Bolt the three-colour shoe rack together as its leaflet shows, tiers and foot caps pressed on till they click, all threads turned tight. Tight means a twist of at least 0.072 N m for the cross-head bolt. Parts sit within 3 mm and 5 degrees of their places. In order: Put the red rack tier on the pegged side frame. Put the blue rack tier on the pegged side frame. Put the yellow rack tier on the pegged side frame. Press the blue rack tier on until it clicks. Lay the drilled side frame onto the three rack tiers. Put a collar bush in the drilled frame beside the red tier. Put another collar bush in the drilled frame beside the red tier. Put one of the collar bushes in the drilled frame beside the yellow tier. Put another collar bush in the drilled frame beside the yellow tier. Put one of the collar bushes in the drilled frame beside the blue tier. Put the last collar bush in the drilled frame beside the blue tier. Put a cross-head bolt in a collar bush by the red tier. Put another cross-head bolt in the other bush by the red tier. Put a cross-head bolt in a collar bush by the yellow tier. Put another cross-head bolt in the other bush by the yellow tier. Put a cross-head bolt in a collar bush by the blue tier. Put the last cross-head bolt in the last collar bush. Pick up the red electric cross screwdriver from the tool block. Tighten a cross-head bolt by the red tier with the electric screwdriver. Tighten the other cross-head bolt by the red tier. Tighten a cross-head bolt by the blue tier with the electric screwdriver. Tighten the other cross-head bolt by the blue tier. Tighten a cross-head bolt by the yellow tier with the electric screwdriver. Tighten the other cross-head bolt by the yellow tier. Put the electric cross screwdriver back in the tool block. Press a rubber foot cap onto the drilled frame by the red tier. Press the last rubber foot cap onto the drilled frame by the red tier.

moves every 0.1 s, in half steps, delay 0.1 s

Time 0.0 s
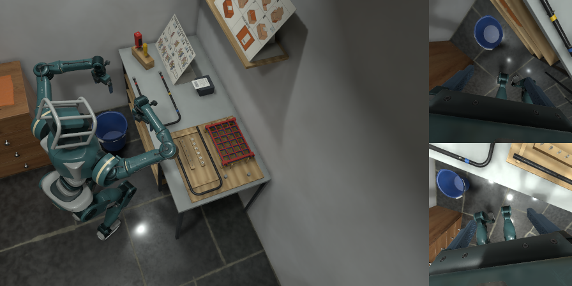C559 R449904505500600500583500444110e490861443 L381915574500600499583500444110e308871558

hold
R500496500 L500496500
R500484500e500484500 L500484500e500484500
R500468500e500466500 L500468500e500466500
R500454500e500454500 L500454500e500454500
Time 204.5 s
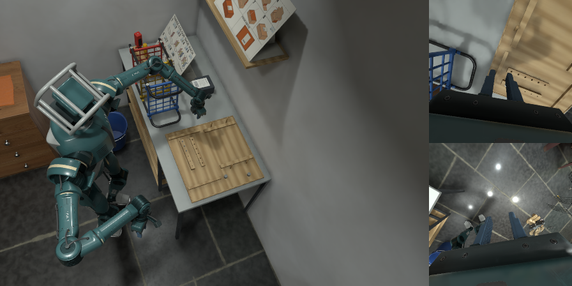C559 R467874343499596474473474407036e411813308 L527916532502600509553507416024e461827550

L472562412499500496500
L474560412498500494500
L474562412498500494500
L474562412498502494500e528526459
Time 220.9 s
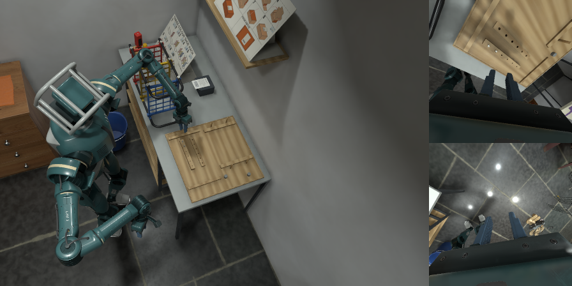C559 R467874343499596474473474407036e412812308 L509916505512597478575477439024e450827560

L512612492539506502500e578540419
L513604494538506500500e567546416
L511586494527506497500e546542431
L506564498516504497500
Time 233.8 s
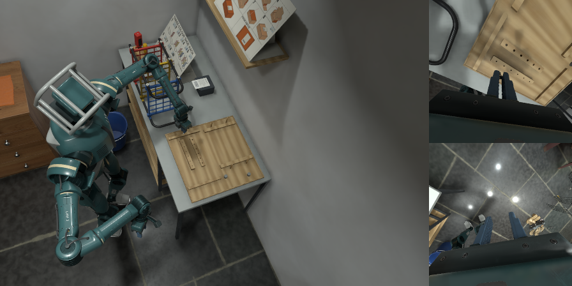C559 R467874343499596474473474407036e412812308 L509918511514599494565486425008e451827559

L489396504480530484500
L482402510484528478500
L476406517487528475500
L465408527489528474500
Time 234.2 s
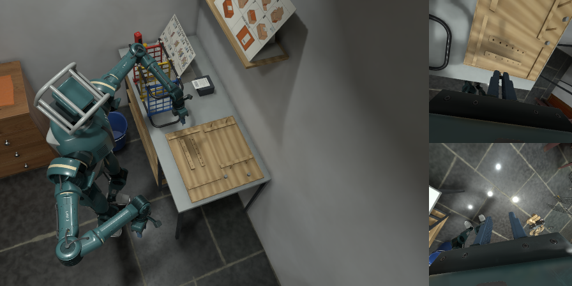C559 R467874343499596474473474407036e411812308 L506899513524595479548470417008e438825567

L457410536494528475500
L448416545498528475500
L441422551501528477500
L438428561501526478500e379532497
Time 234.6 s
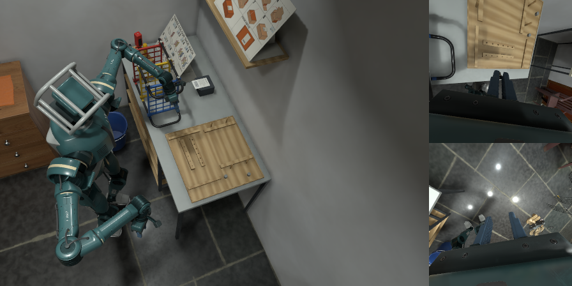C559 R467874343499596474473474407036e411812308 L496880521536588469523460411008e413826573

L438434567504522482500e386540488
L436444572508520487500
L433452576512518492500
L424460576516518499500
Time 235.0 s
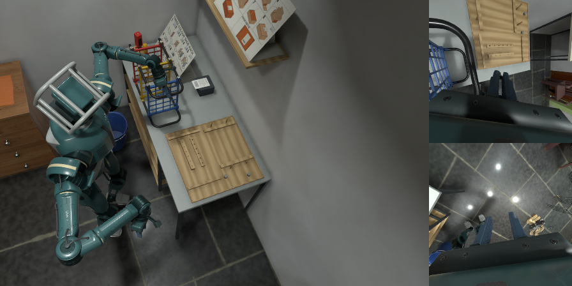C559 R467874343499596474473474407036e412812308 L483867535542584466503462408008e389833571

L417470574523518507500e445514481
L419480566528518514500e461504486
L423486553530516519500e471496491
L429492545532514521500e480486492
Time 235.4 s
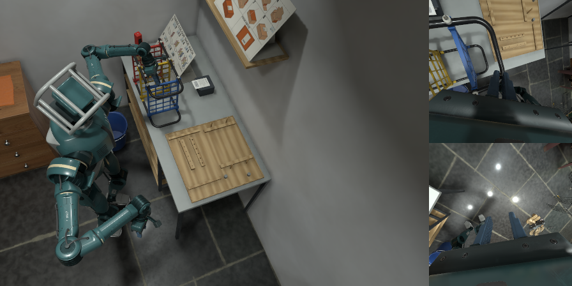C559 R467874343499596474473474407036e412812308 L464860550532592478491479403008e375836566

L433498540531514523500e484486495
L444506534529512522500e488482496
L456514527523508518500e481474494
L474526517515504512500e477470493
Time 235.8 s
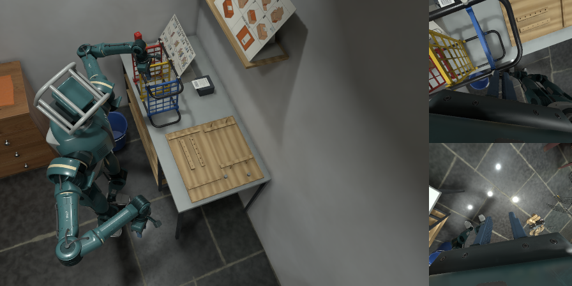C559 R467874343499596474473474407036e412812308 L452861557518598494484497401008e371832565

L488534508506502506500e485482494
L497524503e492494496
Le495496497
L500500500
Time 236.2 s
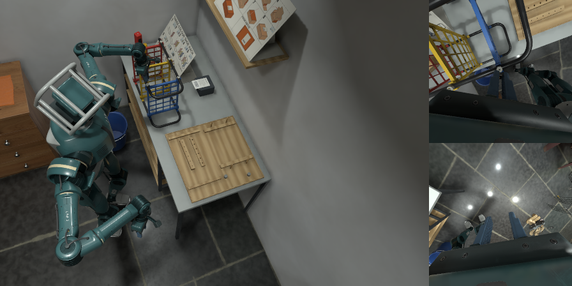C559 R467874343499596474473474407036e411813308 L451866558515599497483500401008e369830564

hold
hold
hold
L500504500
L500512500
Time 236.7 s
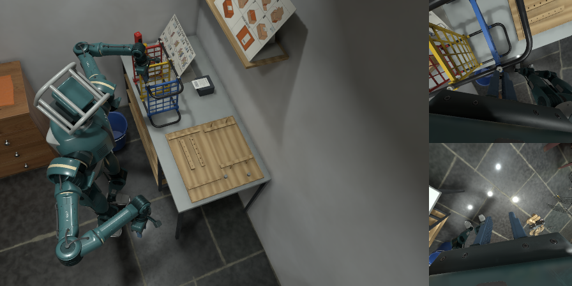C559 R467874343499596474473474407036e412812308 L451866558515599497483500401008e369829564

L500520500
L500520500
L500514500
L500512500
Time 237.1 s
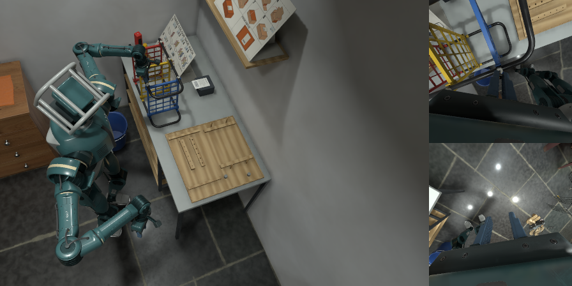C559 R467874343499596474473474407036e412812308 L451870558515599497483500401008e368829563

L500512500
L500508500
hold
L500504500
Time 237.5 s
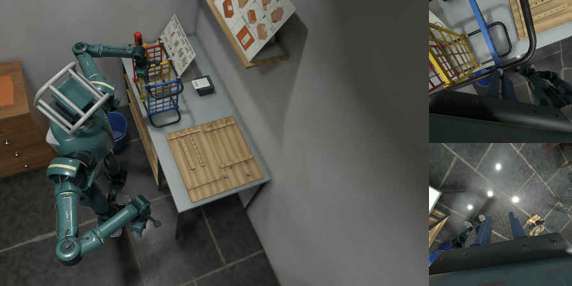C559 R466874343499596474473474407036e412812308 L451871558515599497483500401008e368829563

hold
L500502500
L500494500
L500486500
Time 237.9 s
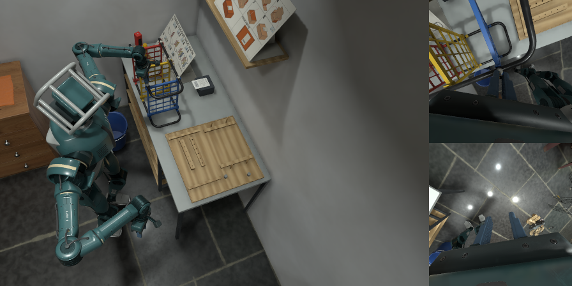C559 R467874343499596474473474407036e412812308 L451871558515599497483500401008e368829563

L501490502
L500502500
L500512500e497508499
L500512500
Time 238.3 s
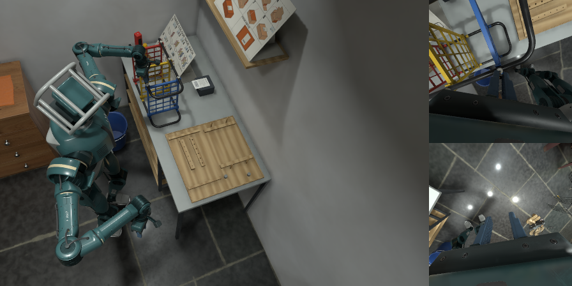C559 R467874343499596474473474407036e412812308 L451870558515599497483500401008e368830563

L500508500
hold
hold
L502494499
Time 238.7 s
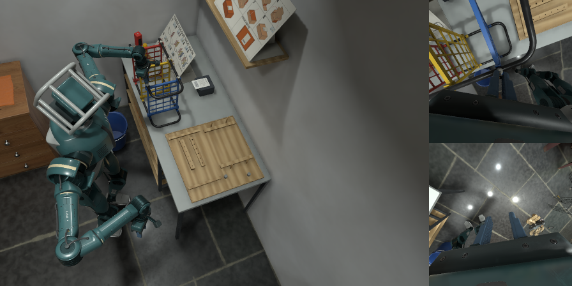C559 R467874343499596474473474407036e412812308 L451871558515599497483500401008e368830563

L502486499
L502492499
L502502499
L502510499
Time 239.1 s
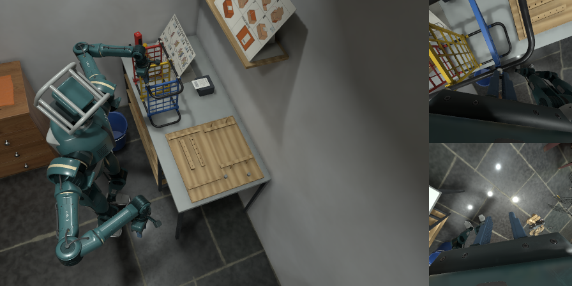C559 R467874343499596474473474407036e412812308 L451870558515599497483500401008e368830564

L500512500
L500508500
hold
hold
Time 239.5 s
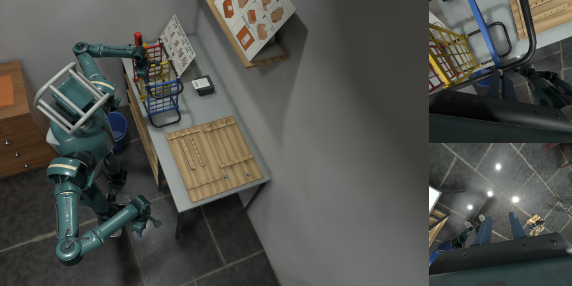C559 R467874343499596474473474407036e412812308 L451871558515599497483500401008e368830564

L500508500
L500516500
L500520500
L500518500
L500514500
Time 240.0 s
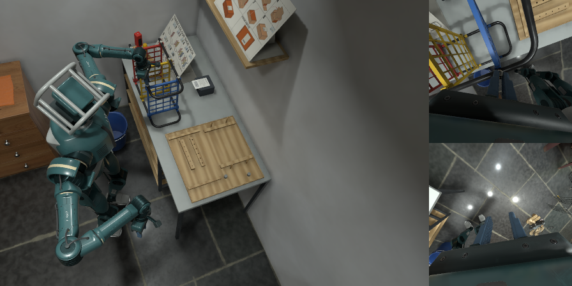C559 R467874343499596474473474407036e412812308 L451874558515599497483500401008e368829563

L500510500500500500512
hold
hold
hold
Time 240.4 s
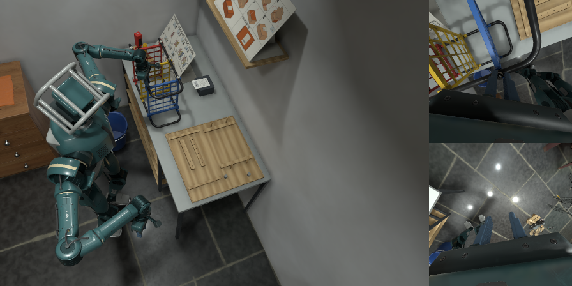C559 R467874343499596474473474407036e412812308 L451876558515599497483500401019e367829563

L500498500
L500486500e504508501
L501474502498500501500
L503476508493500504500
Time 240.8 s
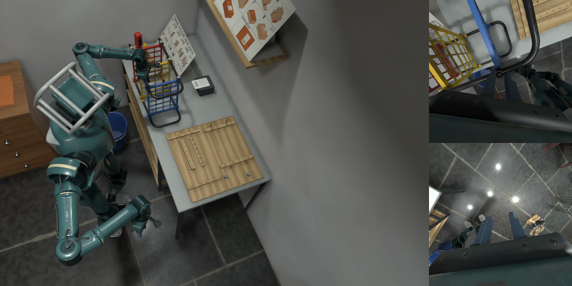C559 R467874343499596474473474407036e412812308 L451874558515599497483500401020e368830563

L505486515486502509500
L508492516479500511500
L507494515474498511500
L498496501477494506500
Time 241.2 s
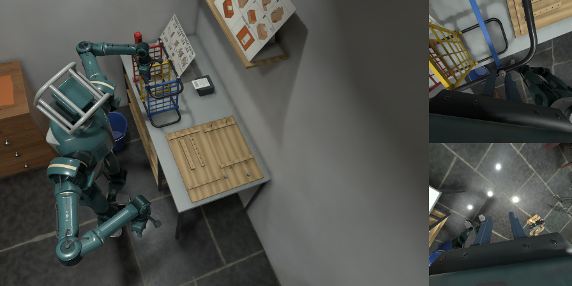C559 R467874343499596474473474407036e412812308 L452871561509598485483487402020e372829565

L489496485482490502500
L482492477486482503500
L481486475487478506500
L485484475489474510500e492504496
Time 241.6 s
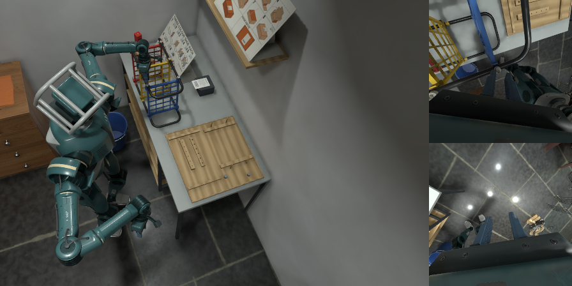C559 R467874343499596474473474407036e412812308 L450870558509596473493474404020e371829565

L492484475491470511500
L492486477498468513500
L487490479504470513500
L489494485508478512500
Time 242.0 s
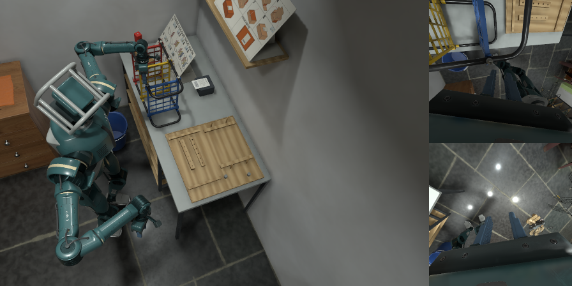C559 R467874343499596474473474407036e412812308 L448866553506596471516471406020e370829565

L492496490507484508500
L496498495
hold
L500500500500500500500
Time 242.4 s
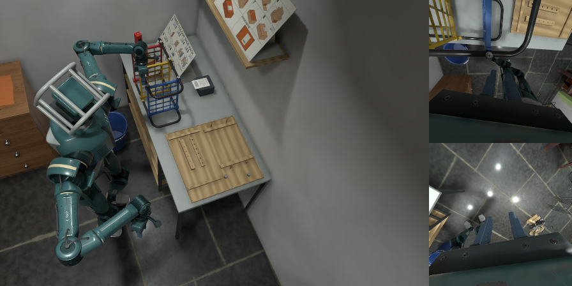C559 R467874343499596474473474407036e412812308 L446866551504597476527476407020e369827564

hold
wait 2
B499503502
B497509506
L499500503 B495516511
